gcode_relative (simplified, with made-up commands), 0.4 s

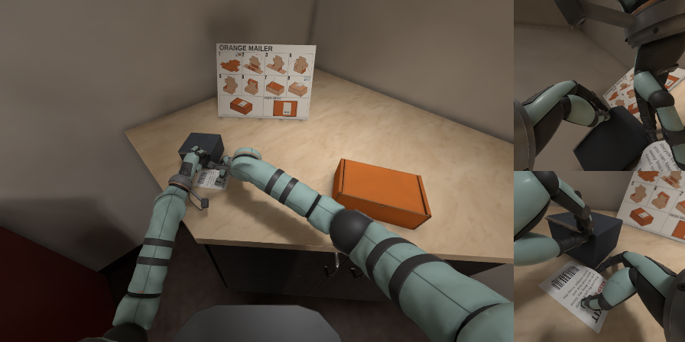R 554 134 11, -5 54 -84, 100 0 -6, 76, tips 13 8 105, 18 71 105, 3 123 91. L 575 173 85, 86 -20 -46, -45 10 -89, 0, tips 14 -33 105, 18 -44 104, 3 -44 104. Base. Head 0 45. Camera 108 1 533, 67 0 -75, 0 -100 0

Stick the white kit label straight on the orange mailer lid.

T1 G91 G1 X-3.8 Y0.8 Z0.0 A0.0 B0.0 C0.0 S76.3
T2 G91 G1 X0.8 Y0.4 Z0.5
T2 M100 (thumb) 0.1 -0.9 -1.0
T2 M100 (index) -0.1 -0.2 1.1
